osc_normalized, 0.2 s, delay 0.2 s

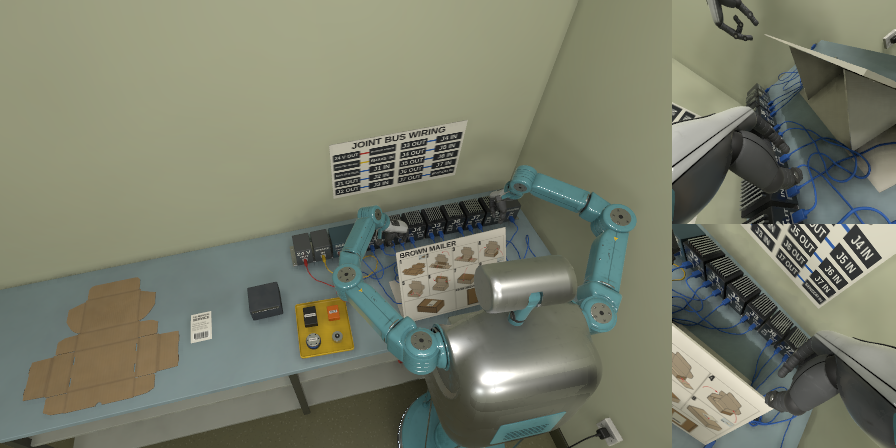R 514 -208 302, -35 -2 -94, 94 5 -35, 14, tips 16 26 125, 16 67 125, 7 43 74. L 573 141 181, 1 -2 -100, -15 99 -3, 15, tips 15 -26 124, 15 -68 126, 6 -44 74. Base. Camera -346 487 1492, 63 -8 -78, -18 -98 -5

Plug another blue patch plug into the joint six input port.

[-0.028, -0.001, -0.055, 0.000, 0.000, 0.000, 0.70, 0.000, 0.000, 0.000, 0.000, 0.000, 0.000, 0.000, 0.000, 0.000, 0.000, 0.000, 0.000, 0.000, 0.000, 0.000, 0.69, 0.000, 0.000, 0.000, 0.000, 0.000, 0.000, 0.000, 0.000, 0.000, 0.000, 0.000, 0.000]
